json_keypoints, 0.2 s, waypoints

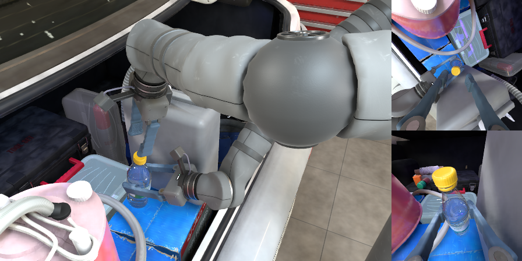R 711 9 283, 93 -24 -27, -22 -97 11, 52. L 673 37 440, 26 -13 -96, 57 -78 26, 46. Camera 440 584 922, 15 -77 -62, -98 -19 0
{"right": {"points": [599.5, 38.1, 315.5, 719.1, 44.2, 278.7, 703.4, -25.9, 286.9]}, "left": {"points": [642.3, 53.4, 554.6, 691.9, 11.8, 448.4, 654.3, 62.9, 431.1]}}

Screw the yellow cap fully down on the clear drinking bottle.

{"right": {"points": [604.8, 36.8, 320.4, 722.2, 37.4, 280.3, 707.6, -23.7, 286.2]}, "left": {"points": [628.5, 63.7, 615.7, 677.8, 22.3, 509.3, 640.0, 73.4, 492.2]}}
